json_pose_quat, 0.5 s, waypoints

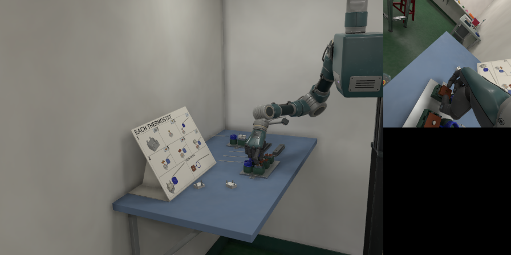R 397 -34 51, 1 0 -100, 31 95 1, 10, tips 17 28 107, 18 63 108, 6 44 66, -10 42 59, -22 40 54. Base. Camera 365 1502 642, 19 -94 -27, -98 -19 -5
{"arm": {"position": [0.397, -0.034, 0.051], "rotation": [0.003, 0.157, 0.988, 0.002], "gripper": 0.010, "thumb": [0.017, 0.028, 0.107], "index": [0.018, 0.063, 0.108], "middle": [0.006, 0.044, 0.066], "ring": [-0.010, 0.042, 0.059], "little": [-0.022, 0.040, 0.054]}, "base": [0.000, 0.000, 0.000]}

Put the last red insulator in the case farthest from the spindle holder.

{"arm": {"position": [0.398, -0.032, 0.043], "rotation": [0.010, 0.157, 0.988, -0.006], "gripper": 0.006, "thumb": [0.018, 0.030, 0.106], "index": [0.019, 0.060, 0.107], "middle": [0.006, 0.045, 0.066], "ring": [-0.010, 0.040, 0.061], "little": [-0.021, 0.040, 0.055]}, "base": [0.000, 0.001, 0.000]}
